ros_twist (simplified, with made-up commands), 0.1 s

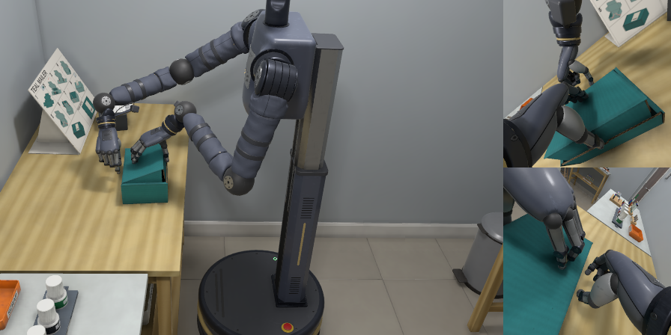R 549 -7 877, -15 0 -99, -4 100 0, 20, tips 15 22 124, 15 72 125, 6 44 74, -10 40 66, -21 39 59. L 439 -13 909, 7 0 -100, -100 -5 -7, 89, tips 15 8 124, 21 -97 126, 4 -95 125, -13 -101 122, -27 -101 104. Base. Camera 287 1528 1880, -11 -83 -54, -99 9 7

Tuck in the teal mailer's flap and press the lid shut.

right_twist: {linear: {x: 0.000, y: 0.000, z: 0.000}, angular: {x: 0.00, y: 0.00, z: 0.00}}
right_gripper: {position: 0.020}
right_thumb: {thumb_x: 0.000, thumb_y: 0.000, thumb_z: 0.000}
right_index: {index_x: 0.000, index_y: 0.000, index_z: 0.000}
right_middle: {middle_x: 0.000, middle_y: 0.000, middle_z: 0.000}
right_ring: {ring_x: 0.000, ring_y: 0.000, ring_z: 0.000}
right_little: {little_x: 0.000, little_y: 0.000, little_z: 0.000}
left_twist: {linear: {x: -0.089, y: -0.006, z: 0.071}, angular: {x: 0.02, y: 0.10, z: 0.01}}
left_gripper: {position: 0.079}
left_thumb: {thumb_x: 0.000, thumb_y: 0.000, thumb_z: 0.000}
left_index: {index_x: 0.000, index_y: -0.022, index_z: -0.007}
left_middle: {middle_x: -0.001, middle_y: -0.011, middle_z: 0.003}
left_ring: {ring_x: 0.000, ring_y: 0.000, ring_z: 0.000}
left_little: {little_x: 0.000, little_y: 0.000, little_z: 0.000}
cmd_vel: {linear: {x: 0.000, y: 0.000}, angular: {z: 0.00}}
